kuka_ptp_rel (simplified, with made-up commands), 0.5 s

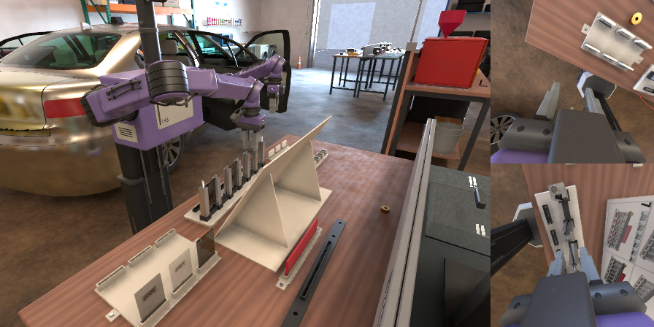R joints 111 4 75 93 -43 -90 21, 404 88 141, 0 0 -100, 100 1 0, 30. L joints 127 109 72 124 -35 -142 81, 331 470 181, 0 0 -100, 17 -99 0, 46. Torso joints 790. Base. Camera 837 -738 537, -43 78 -45, 88 48 -1

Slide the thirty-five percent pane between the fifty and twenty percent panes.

R: PTP_REL {A1 3.22, A2 18.94, A3 -0.69, A4 13.51, A5 0.61, A6 -3.21, A7 -2.73}
L: PTP_REL {A1 0.05, A2 0.01, A3 -0.11, A4 -0.09, A5 -0.10, A6 0.07, A7 -0.14}
